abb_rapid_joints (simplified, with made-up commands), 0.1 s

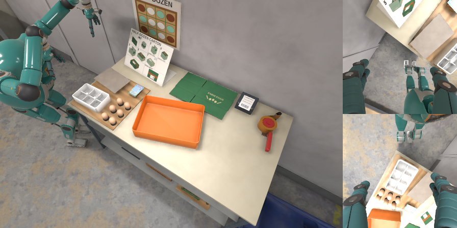R joints 121 62 -44 116 124 -114 3, 349 -129 324, 0 1 -100, 0 100 1, 126, tips 0 -75 146, 12 74 147, -12 74 147. L joints 127 75 -66 87 -69 115 -42, 494 264 339, 0 0 -100, 0 -100 0, 126, tips 0 75 145, 12 -74 147, -12 -74 147. Torso joints 406. Base. Camera 1027 -1008 1117, 0 56 -83, 100 -1 -1
T_ROB_R: MoveAbsJ [121.1,62.2,-44.5,116.3,124.0,-114.4,3.5], v10, fine, tool0;
T_ROB_R: g_MoveTo 126.1;
T_ROB_R: Set_thumb [0.0,-74.9,145.6];
T_ROB_R: Set_index [11.5,73.6,146.7];
T_ROB_R: Set_middle [-11.5,73.6,146.7];
T_ROB_L: MoveAbsJ [127.2,74.7,-66.1,87.5,-69.1,115.0,-42.1], v10, fine, tool0;
T_ROB_L: g_MoveTo 126.1;
T_ROB_L: Set_thumb [0.0,75.1,145.4];
T_ROB_L: Set_index [11.5,-74.1,146.5];
T_ROB_L: Set_middle [-11.5,-74.1,146.5];
Set_torso [405.7];
Set_base [0.0,0.0,0.0];

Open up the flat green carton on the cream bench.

T_ROB_R: MoveAbsJ [121.2,62.0,-44.5,116.3,124.1,-114.4,3.6], v40, fine, tool0;
T_ROB_L: MoveAbsJ [127.2,74.8,-66.0,87.6,-69.0,115.0,-42.2], v40, fine, tool0;
Set_base [0.3,-9.2,0.5];
